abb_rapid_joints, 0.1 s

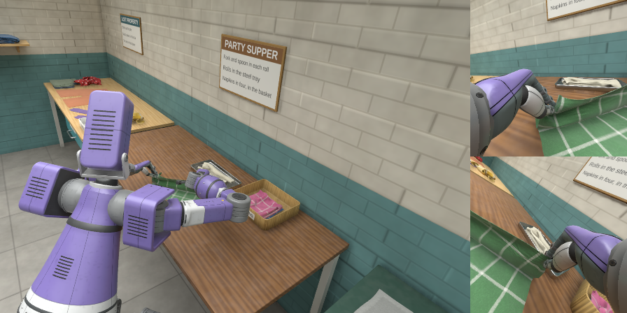R joints 108 54 -88 116 17 -61 77, 616 -159 94, 44 0 -90, 89 10 44, 0, tips 13 41 124, 22 51 126, 4 49 125, -13 47 121. L joints 82 52 -62 98 35 -19 66, 646 127 67, 35 -59 -73, -90 1 -44, 0, tips 14 -37 124, 21 -46 124, 3 -47 125, -12 -47 121. Torso joints 343. Base. Camera -585 -604 937, 86 20 -46, 26 -96 7
T_ROB_R: MoveAbsJ [107.8,53.6,-88.0,116.3,16.5,-60.5,76.7], vmax, fine, tool0;
T_ROB_R: g_MoveTo 0.0;
T_ROB_R: Set_thumb [13.4,41.4,124.3];
T_ROB_R: Set_index [21.9,50.9,125.9];
T_ROB_R: Set_middle [3.8,48.9,125.2];
T_ROB_R: Set_ring [-12.6,46.8,121.4];
T_ROB_L: MoveAbsJ [81.9,51.7,-62.0,97.9,35.0,-19.4,66.4], vmax, fine, tool0;
T_ROB_L: g_MoveTo 0.0;
T_ROB_L: Set_thumb [13.6,-37.3,124.3];
T_ROB_L: Set_index [21.5,-46.4,124.3];
T_ROB_L: Set_middle [3.5,-46.9,125.4];
T_ROB_L: Set_ring [-12.1,-46.9,121.3];
Set_torso [342.6];
Set_base [0.0,0.0,0.0];

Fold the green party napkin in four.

T_ROB_R: MoveAbsJ [111.2,52.4,-87.7,113.0,22.0,-59.4,73.5], vmax, fine, tool0;
T_ROB_R: Set_thumb [17.8,62.8,115.4];
T_ROB_R: Set_index [19.3,34.9,118.8];
T_ROB_R: Set_middle [4.9,42.8,122.2];
T_ROB_R: Set_ring [-12.6,46.7,121.4];
T_ROB_L: MoveAbsJ [89.6,51.9,-69.3,95.0,41.4,-17.4,66.1], vmax, fine, tool0;
T_ROB_L: Set_thumb [15.6,-48.7,121.2];
T_ROB_L: Set_index [20.4,-41.2,121.9];
T_ROB_L: Set_middle [4.3,-43.7,123.4];
T_ROB_L: Set_ring [-12.1,-46.8,121.3];
Set_torso [341.5];
Set_base [0.0,0.1,0.0];
